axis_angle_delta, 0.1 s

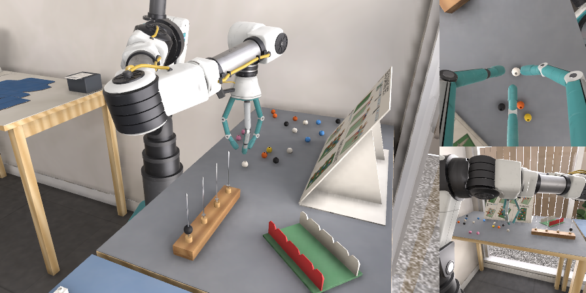R 341 -270 871, 0 0 -100, -25 97 0, 28, tips 0 -20 200, 17 10 199, -18 10 200. Base. Camera 421 -1143 1283, -15 89 -43, 99 16 0

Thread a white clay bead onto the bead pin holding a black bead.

position: 0.6 1.5 -2.5; rotation: 0.73 -0.68 -0.08 0.4; gripper: 2.7; thumb: 0.0 0.0 0.0; index: 0.0 0.0 0.0; middle: 0.0 -0.1 0.0
base: 0.0 0.0 0.0
